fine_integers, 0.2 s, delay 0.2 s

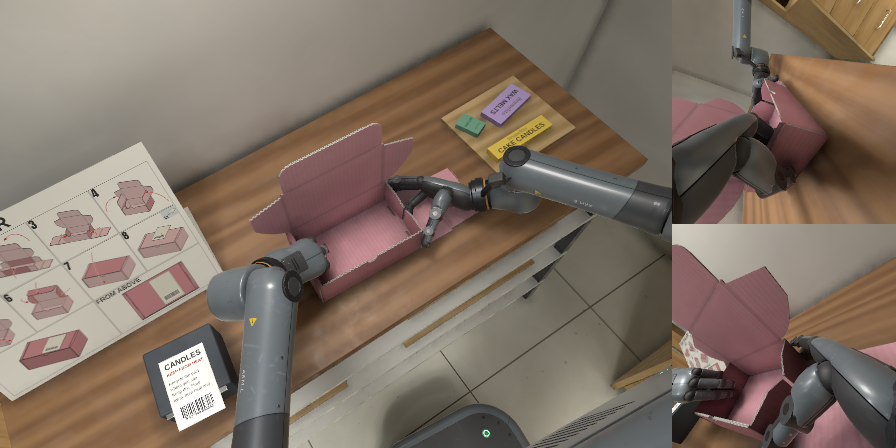R 538 -52 37, -18 95 -26, 98 15 -13, 96, tips 14 -22 118, 32 135 105, 6 128 119, -12 38 107. L 531 154 38, 44 -3 -90, -5 100 -6, 11, tips 19 -34 122, 25 -62 125, 6 -61 125, -13 -41 62. Base. Camera 158 201 858, 46 -15 -88, -43 -90 -7
53818,-5178,3712,-13295,-13981,-8590,9600,1360,-2224,11760,3230,13469,10543,560,12786,11900,-1207,3819,10659,53103,15394,3812,-895,26882,-693,1137,1941,-3370,12192,2483,-6173,12489,560,-6141,12482,-1326,-4089,6198,0,0,0

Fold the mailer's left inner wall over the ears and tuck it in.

53717,-4979,3273,-13258,-13855,-8497,9600,1356,-2219,11761,3268,13482,10499,560,12510,12083,-1209,4068,10460,52917,15234,2166,-885,27173,-587,1105,1933,-3392,12188,2478,-6142,12453,560,-6107,12474,-1318,-4069,6623,0,0,1
